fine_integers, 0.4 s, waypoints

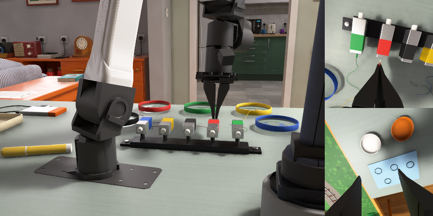R 398 -294 118, 3 0 -100, 1 100 0, 75. L 270 145 44, -17 0 -99, -10 99 2, 2. Camera -338 56 217, 92 31 -24, 31 -95 -2
39779,-29407,11840,211,31076,62,7500,26996,14537,4424,1491,-29704,-177,165

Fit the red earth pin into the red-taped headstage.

39776,-29390,11835,204,31077,62,7500,26920,14454,4318,1512,-29713,83,0
